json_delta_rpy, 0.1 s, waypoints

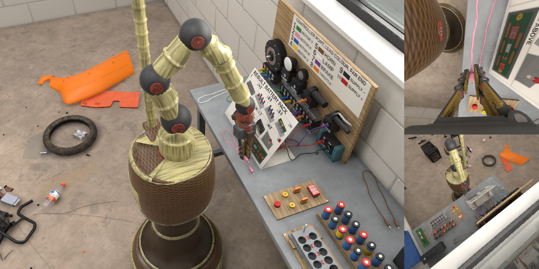R 321 -85 101, 2 -12 -99, 99 17 0, 12. Base. Camera -315 -1125 1483, 26 64 -72, 93 -37 1

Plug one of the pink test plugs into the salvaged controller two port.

{"arm": {"position": {"x": 7.5, "y": 7.1, "z": 30.8}, "rotation": {"roll": 1.9, "pitch": 0.7, "yaw": 2.1}, "grip": 0.05}, "base": {"forward": 0.0, "left": 0.6, "turn_left": 0.0}}
